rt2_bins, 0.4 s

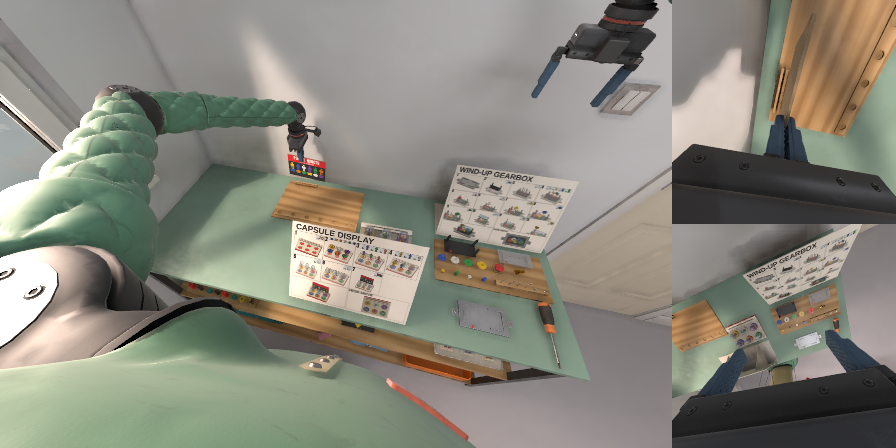R 851 -252 595, 0 0 -100, 0 -100 0, 110. L 887 505 186, 2 0 -100, -99 -14 -2, 3. Base. Head 22 52. Camera 137 30 837, 56 23 -79, 37 -93 0

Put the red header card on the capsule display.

0 128 128 128 128 128 128 0 104 60 133 127 118 128 255 128 128 128 128 128
